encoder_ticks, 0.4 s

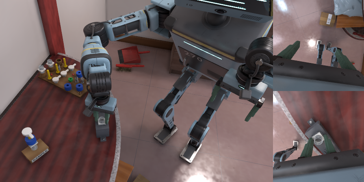R joints 113 35 -79 91 77 -92 27, 582 -186 78, 0 0 -100, 46 -89 0, 33. L joints 151 53 -83 131 116 -99 81, 380 206 297, 0 0 -100, 0 -100 0, 110. Torso joints 210. Base. Camera 961 229 805, -59 -40 -70, -63 77 9
3332,2449,1148,3085,2927,1005,2359,33,3762,2649,1102,3539,3371,920,2971,110,210,0,0,2048

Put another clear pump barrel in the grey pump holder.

3368,2451,1175,3098,2957,956,2366,33,3762,2650,1102,3539,3371,921,2971,110,210,0,0,2048
